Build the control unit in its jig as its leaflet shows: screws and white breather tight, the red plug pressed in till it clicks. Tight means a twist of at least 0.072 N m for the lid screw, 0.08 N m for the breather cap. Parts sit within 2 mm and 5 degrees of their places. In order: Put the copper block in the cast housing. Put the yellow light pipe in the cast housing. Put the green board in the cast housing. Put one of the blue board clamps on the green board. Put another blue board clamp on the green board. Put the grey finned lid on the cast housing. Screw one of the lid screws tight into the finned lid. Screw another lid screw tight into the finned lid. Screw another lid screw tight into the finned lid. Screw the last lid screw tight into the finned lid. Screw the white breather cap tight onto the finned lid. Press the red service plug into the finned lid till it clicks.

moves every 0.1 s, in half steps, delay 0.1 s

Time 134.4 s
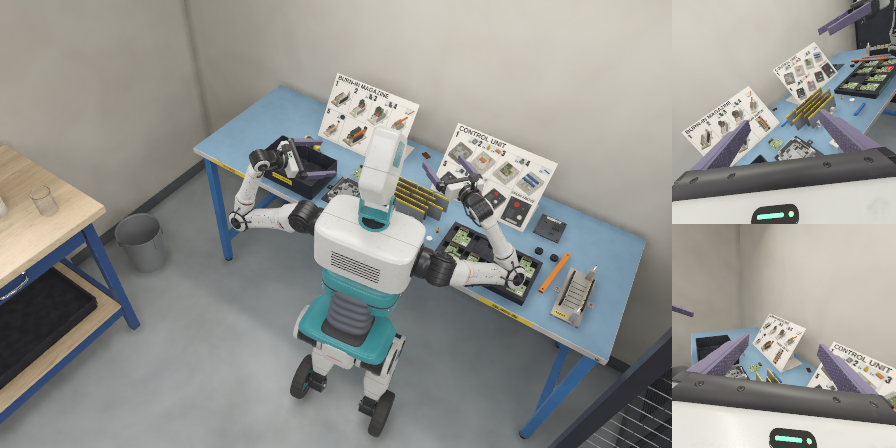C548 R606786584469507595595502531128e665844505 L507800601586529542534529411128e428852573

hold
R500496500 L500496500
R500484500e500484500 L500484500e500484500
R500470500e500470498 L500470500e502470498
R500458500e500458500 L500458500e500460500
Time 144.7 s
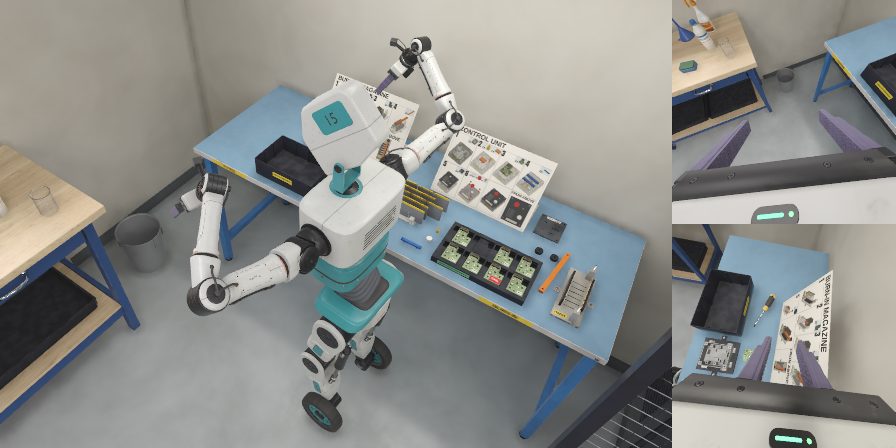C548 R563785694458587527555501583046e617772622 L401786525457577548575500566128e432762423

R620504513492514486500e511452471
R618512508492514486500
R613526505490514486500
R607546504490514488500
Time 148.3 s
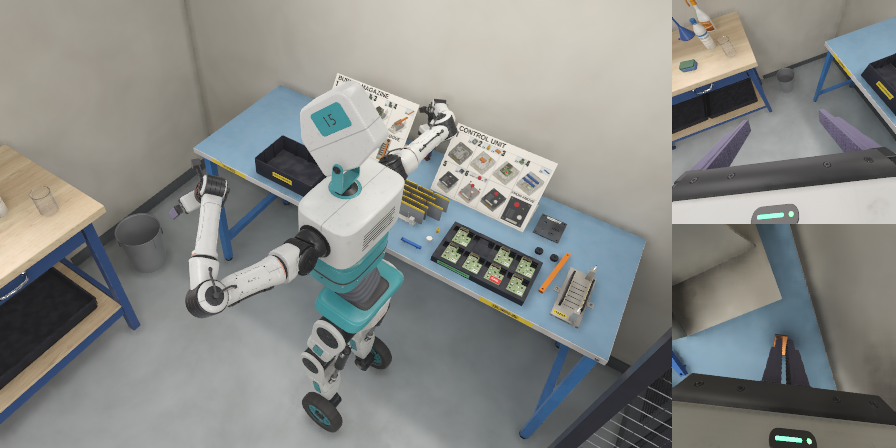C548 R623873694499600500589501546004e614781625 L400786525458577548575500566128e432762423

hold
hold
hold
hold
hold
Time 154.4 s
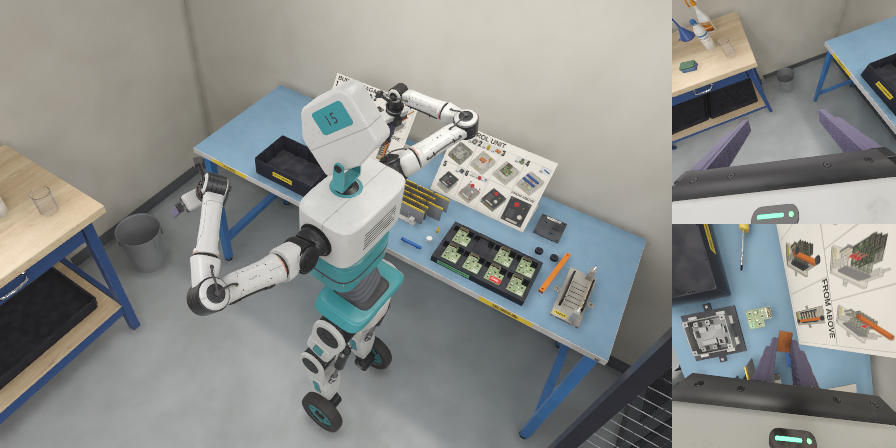C548 R564833666491599514580499560023e626763606 L401786526457577548575500566128e432762423

R383490470514480515500
R385490470514480515500
R385490470512482514500
R386490468511482516500
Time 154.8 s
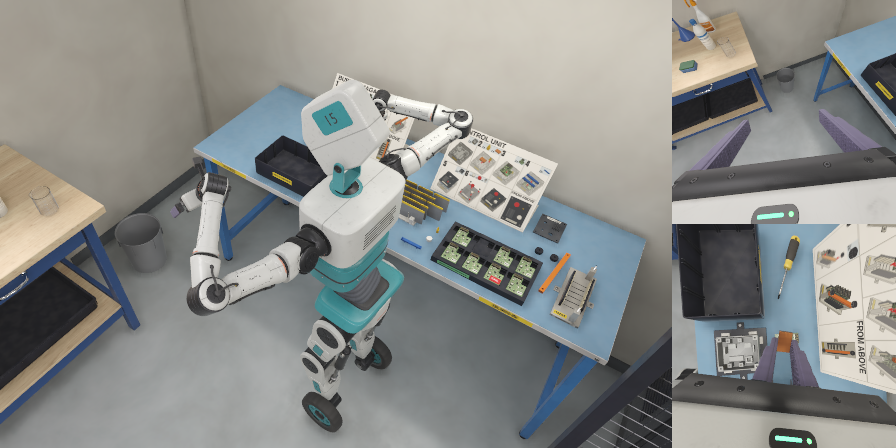C548 R539831660478595522571500571023e623767613 L401786525457577548575500566128e432762423

R386490468511482516500
R386488468511482516500
R386488468511482516500
R386488468511482516500
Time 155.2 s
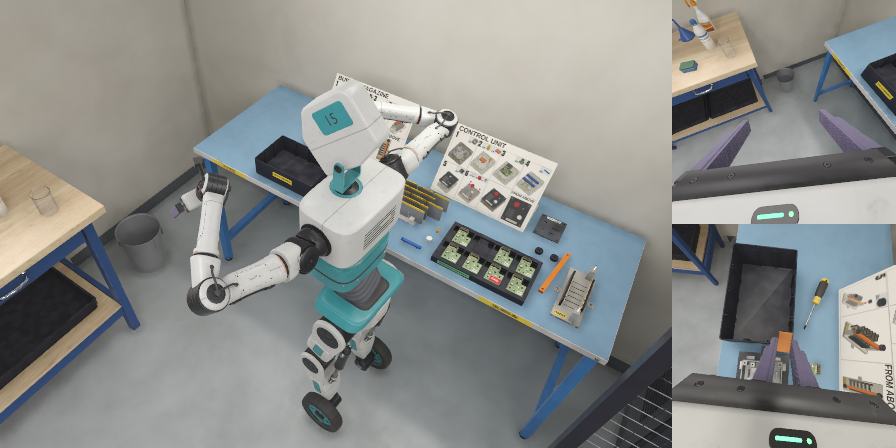C548 R513829653464590527560500580023e613777626 L401786526457577548575500566128e432762423

R390488467511482516500
R407490472509484516500e437544536
R432492480506488511500
R463494490503494507500
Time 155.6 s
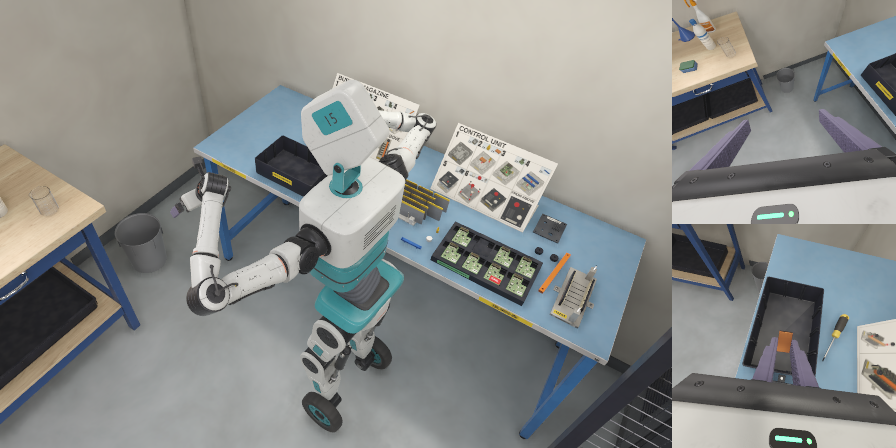C548 R491826646452583528550500587023e597790637 L401786526457577548575500566128e432762423

hold
hold
hold
hold
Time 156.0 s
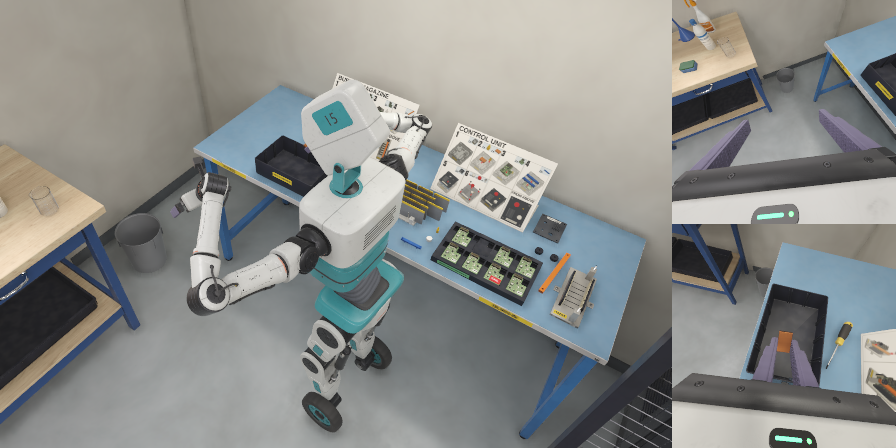C548 R489826645450582528549500587023e593792639 L401786526457577548575500566128e432762423

B506500502
B515500505
B526500508
B536500511
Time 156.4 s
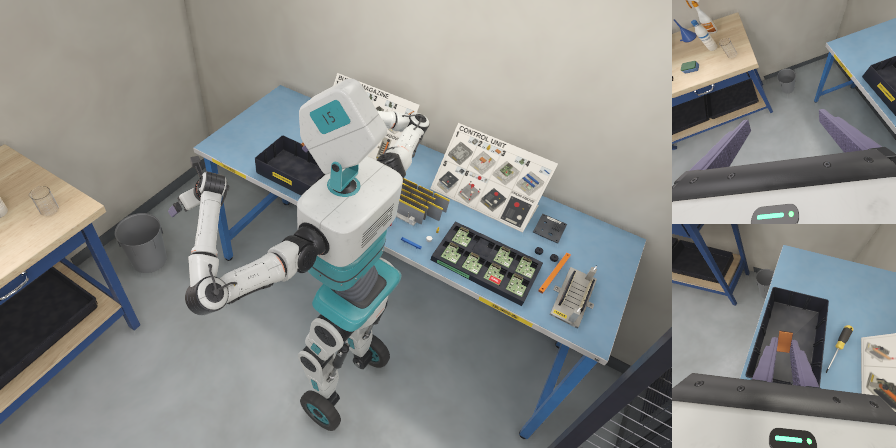C548 R484826647449582527548500588023e591792641 L398785527457576548574500567128e431762424

B546501514
B553501517
B558501519
B562501520
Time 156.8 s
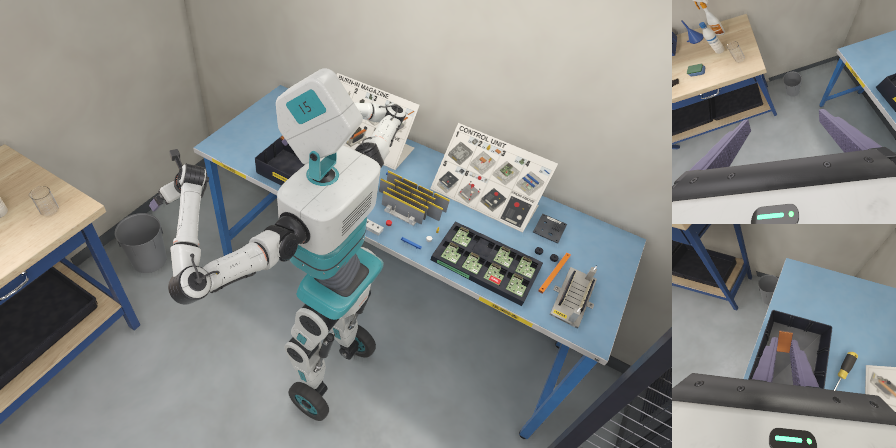C548 R457826660448582524543500590023e562792660 L377786534454577545571500571128e415762434

B565501520
R498500500 B566501520
B565501520
L500500498 B561501520
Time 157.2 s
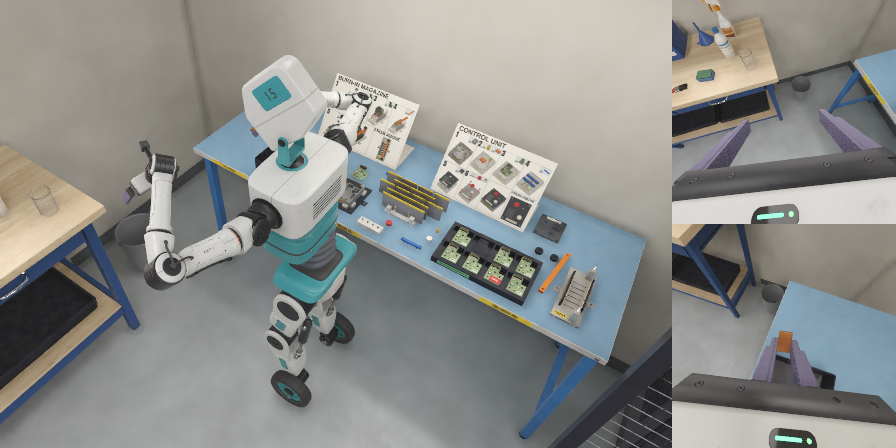C548 R429826671447582521538500593023e538792675 L356786541452577543567500575128e402762442

B556501518
R502498498 B550501516
L502498500 B542501514
B533501511
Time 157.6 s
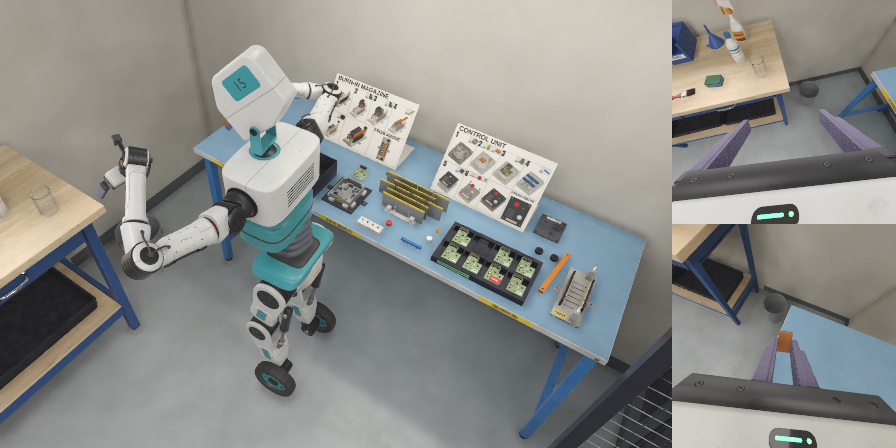C548 R401826680446582518533500594023e509792690 L335786546450577540563500578128e386762450

B523500507
B513500504
B504500500
B500500495
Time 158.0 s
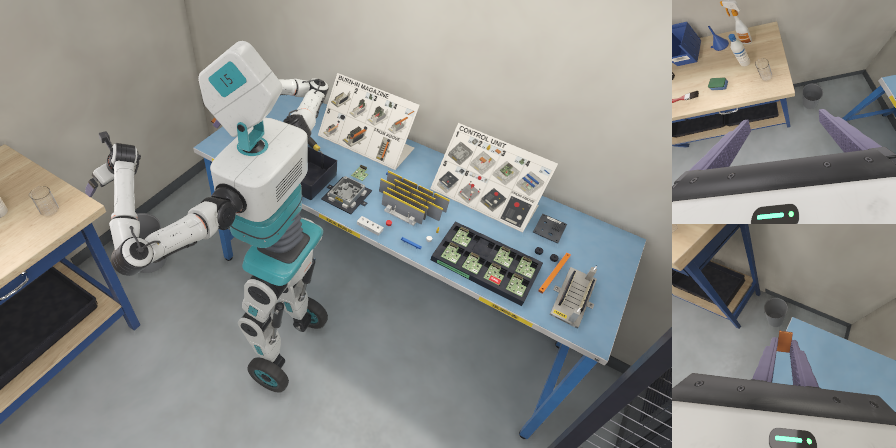C548 R391826682445582517531500595023e495792696 L328786548449577539561500579128e379762454

L502500498 B499500490
B500500484
B500500479
R502500500 L500500502 B501500473
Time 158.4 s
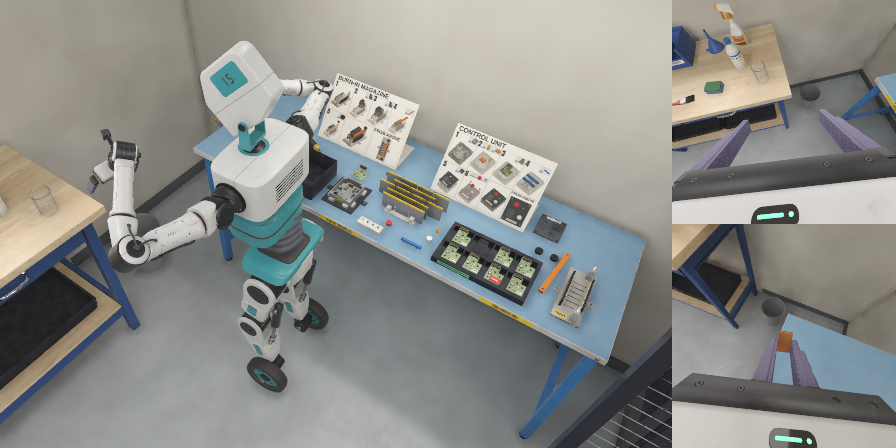C548 R396826685446582520534500594023e500792695 L328786553451577541564500577128e376762456

B501500468
B500500463
B500500458
B500500453
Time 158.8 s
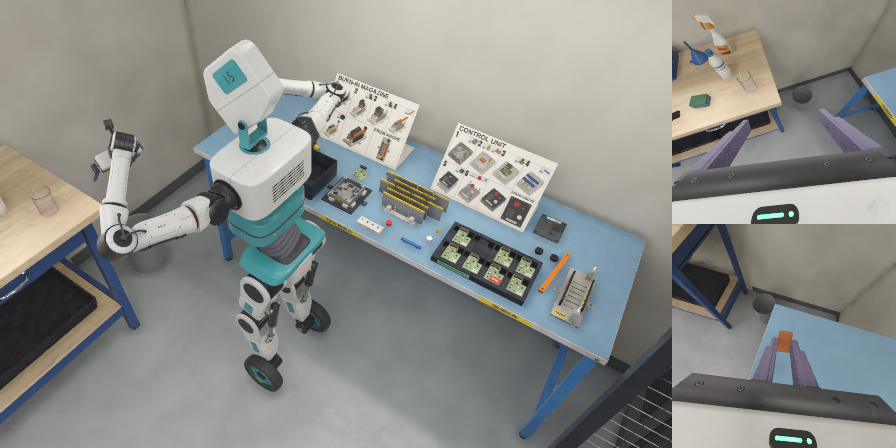C548 R409826691448582525544500590023e513792690 L328786567455577546572500570128e366762465

B500500448
L500500502 B500500444
R502500500 B500500440
B500500436
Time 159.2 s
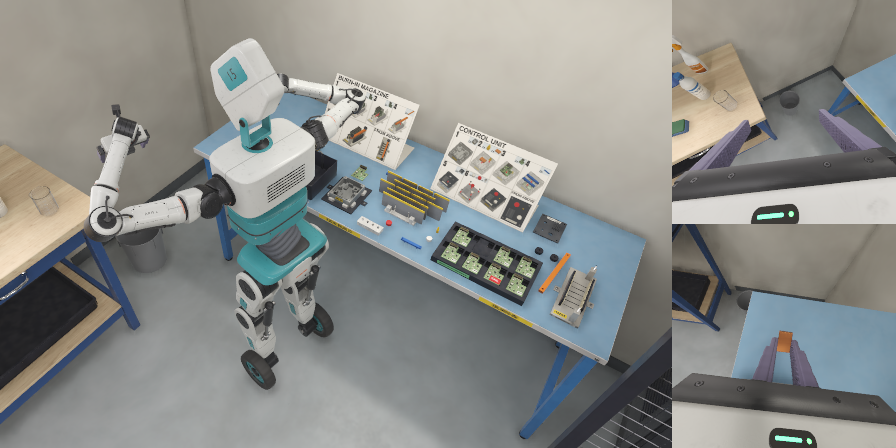C548 R431826697453582533558500581023e532792681 L330786589463577553582500557128e352762481

B500500432
B500500429
B500500427
R502500500 B500500424
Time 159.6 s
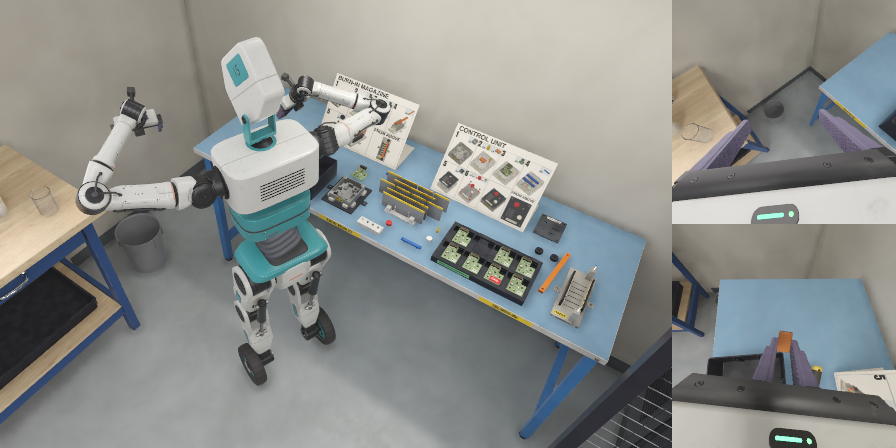C548 R461826701461582542574500567023e556792663 L339786616475577559592500538128e337761506

B500500422
B500500420
B500500418
B500500417
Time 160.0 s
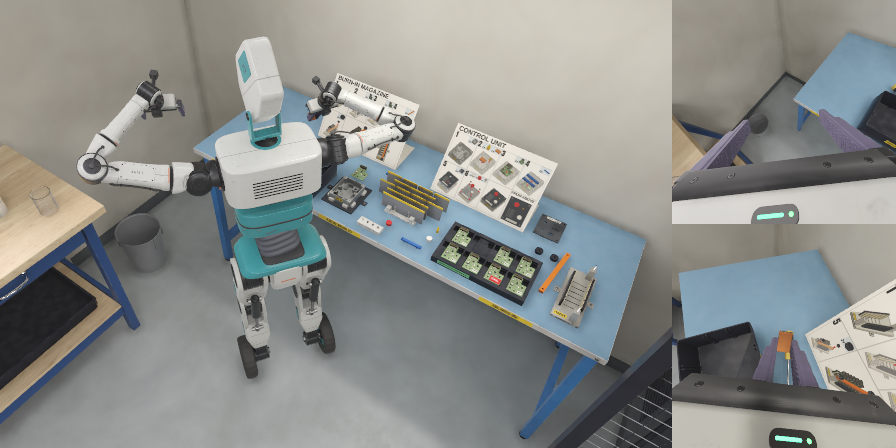C548 R495826696473582551588500547023e577792637 L356786644490577563599500515128e327761537

B500500417
B500500416
B500500416
L502500500 B500500416
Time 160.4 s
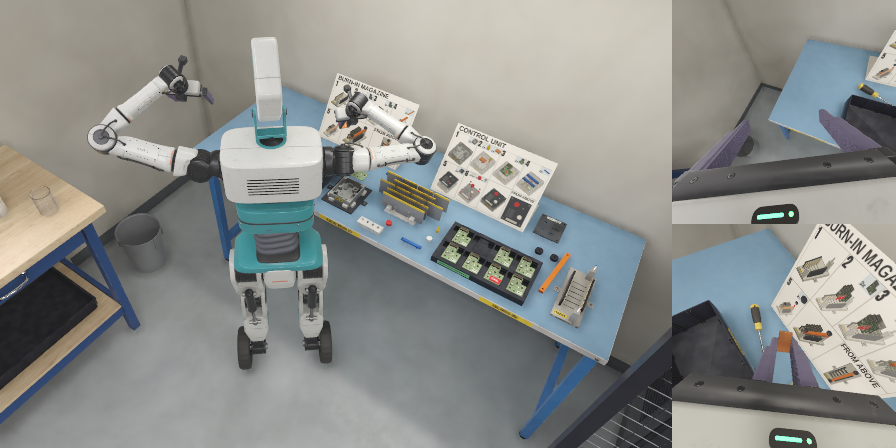C548 R532826681488582556598500520023e595792596 L384786671509577563599500485128e326761581

B500500417
B500500419
B500500420
B500500422
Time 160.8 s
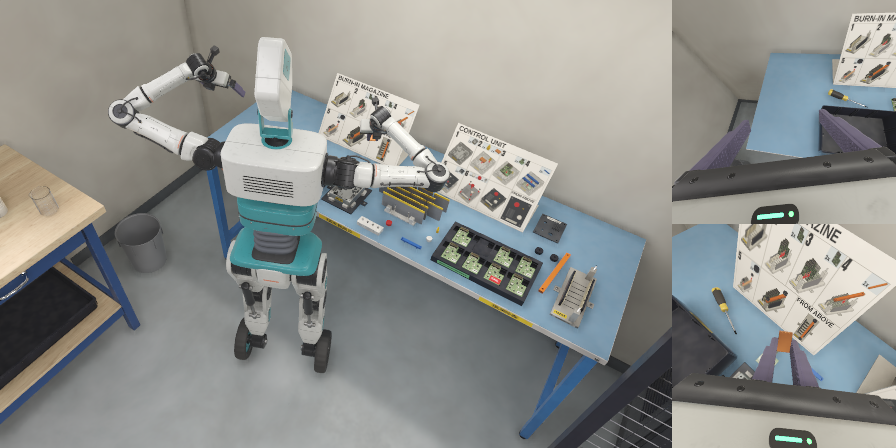C548 R557826662501582558600500497023e599792569 L410786685523577560593500464128e332761606

B500500424
B500500427
L498498500 B500500429
B500500433
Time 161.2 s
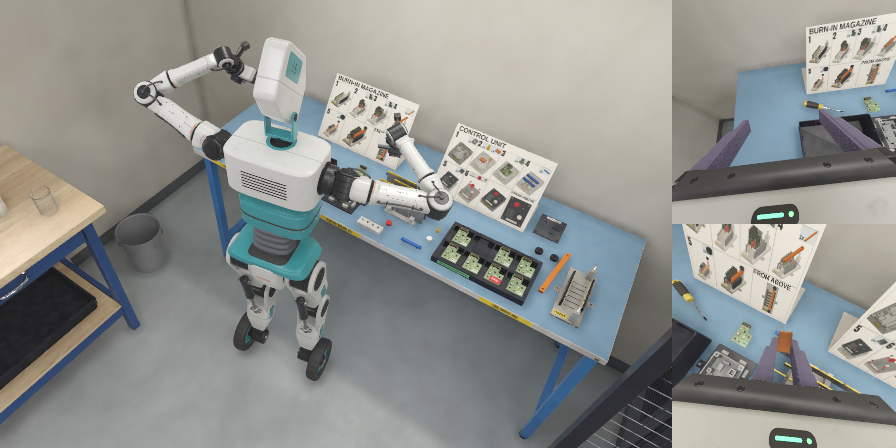C548 R577826637515582556597500474023e597792536 L440786693536577553582500443128e346761635

B500500436
B500500440
B500500444
R500500502 B500500449
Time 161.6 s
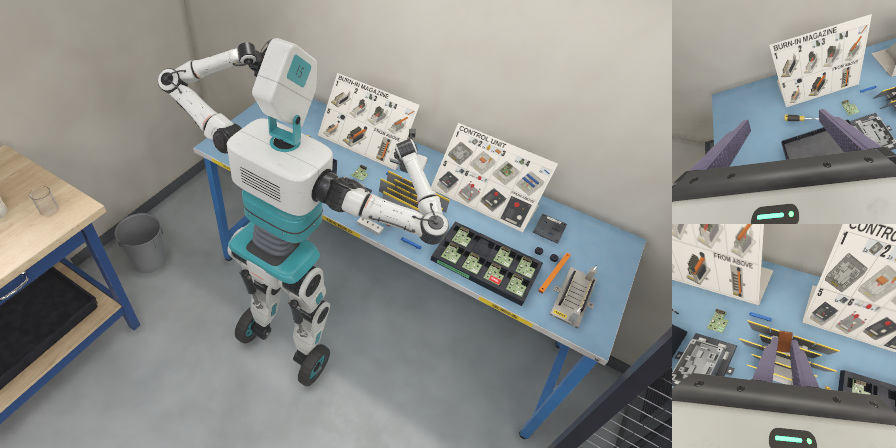C548 R590826613525582552590500456023e589792510 L466786695546577545570500428128e363761656

B500500453
B500500458
L498500500 B500500463
B500500468
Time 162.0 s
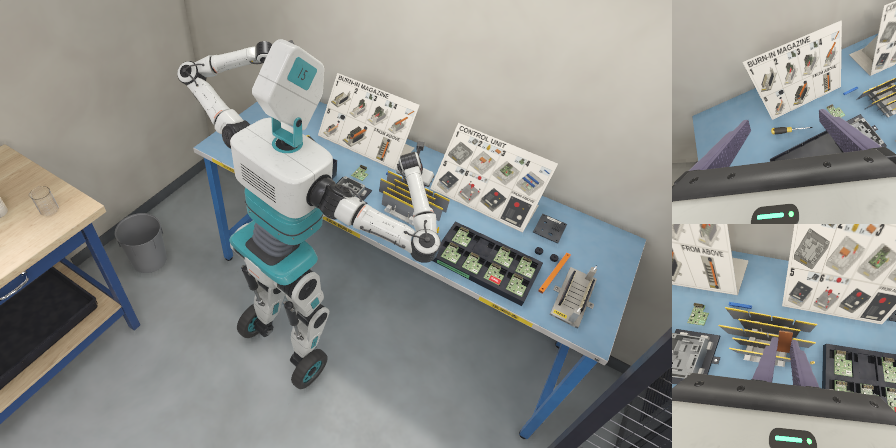C548 R596826594532582548583500444023e580792492 L485786693552577538559500419128e378761670

B500500474
B500500479
R500500502 B500500484
L498500502 B500500490
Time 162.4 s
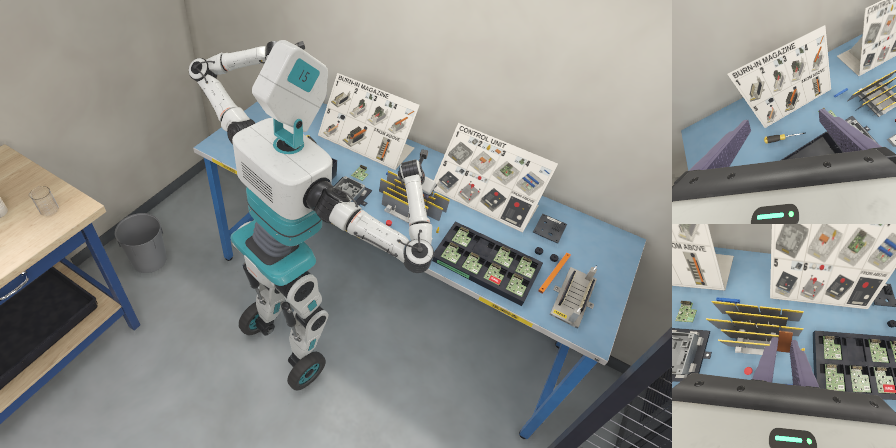C548 R598826583536582545578500437023e573792481 L495786690555577534552500415128e389762677

R500498502 B500500496
hold
hold
hold
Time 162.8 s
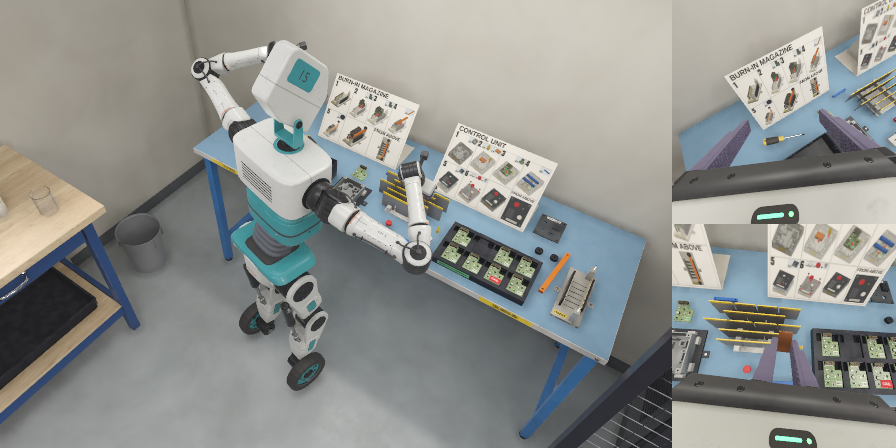C548 R598826582536582545577500437023e573792480 L496786690555577533552500414128e389762677

R472510520495482503500
R440520540489464506500
R419530555482452509500
R406534563480442509500
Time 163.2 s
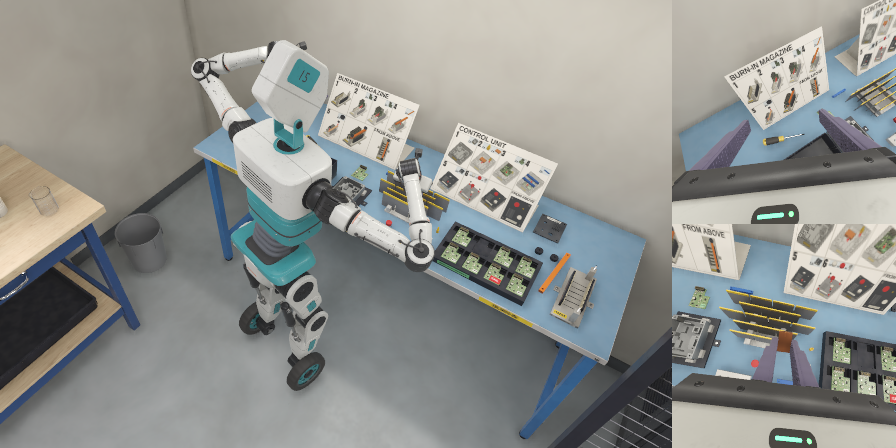C548 R589829588525585545588500452023e575795485 L496786690555577533552500414128e389762677

R402536564479438506500
R402536562479438504500
R402536560479438502500
R404536561478440500500
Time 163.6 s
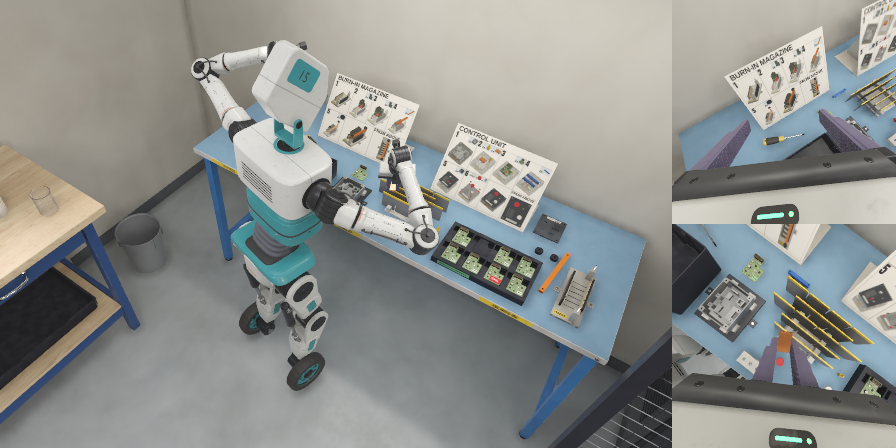C548 R565838604499594534600500503023e584804514 L496786690555577533552500414128e389762677

R409536559478440496500
R411536558479440494500
R415536556481442493500e483486621
R419538555484444489500e479472610
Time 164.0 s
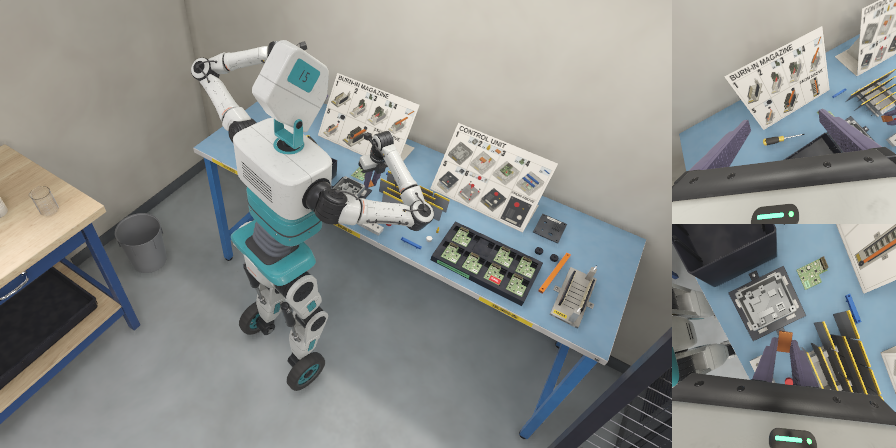C548 R547846615491598517590501543023e583806537 L496786690555577534552500414128e389762677

R424542552486444487500
R431544549488446488500
R449544538492456488500
R465538524493468491500
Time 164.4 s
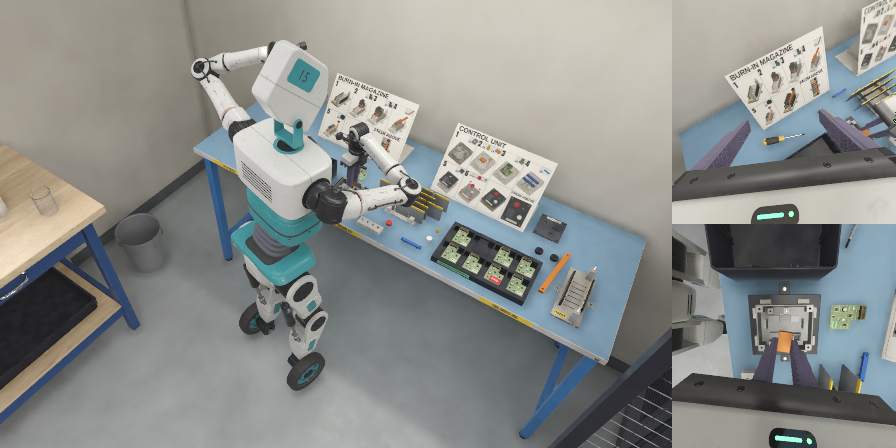C548 R531855627497600502565500576023e575803561 L496786690555577533552500414128e389762677

R483522513497482495500
hold
R500500500
hold
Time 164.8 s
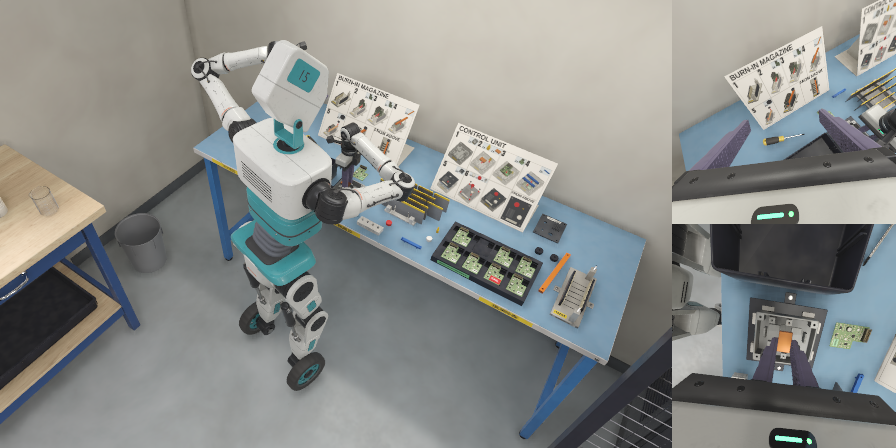C548 R528859629500600500556500583023e571803568 L496786690555577533552500414128e389762677

R500502500
R500510500
R502520500
R502524502
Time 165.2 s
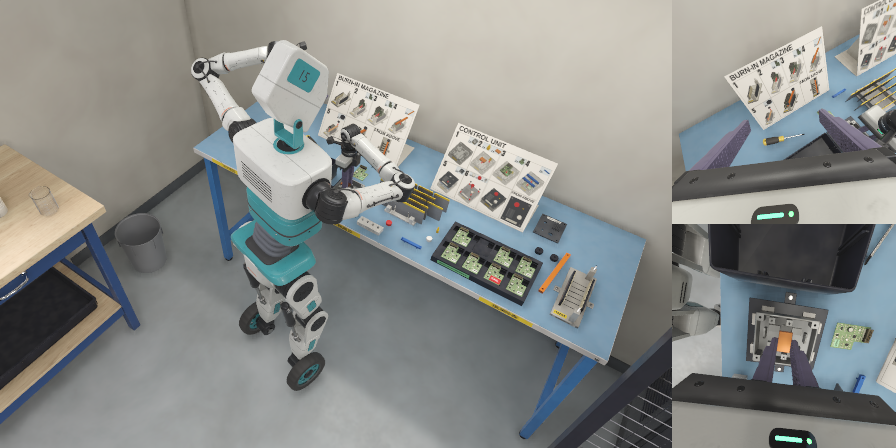C548 R528861629500600500556500583023e571804568 L496786690555577533552500414128e389762677

R500522500
R500518500
R500514500
R500510500
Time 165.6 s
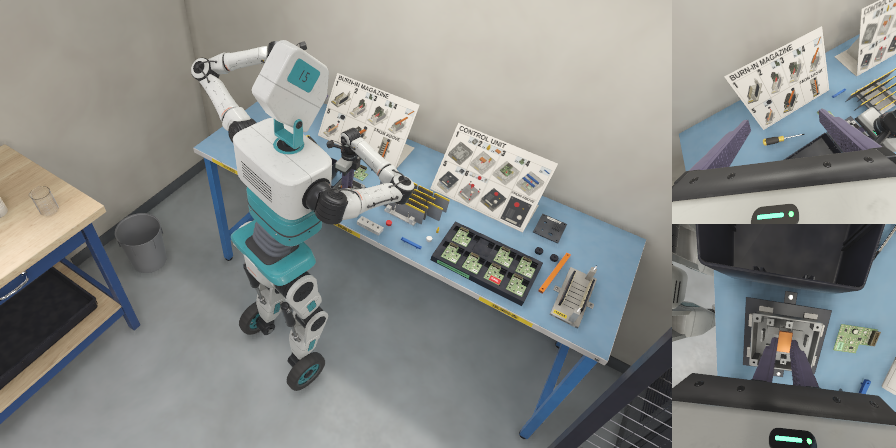C548 R529866629500600500556500583023e570806567 L496786690555577533552500414128e389762677

R500510500
R500510500
R500510500
R500510500
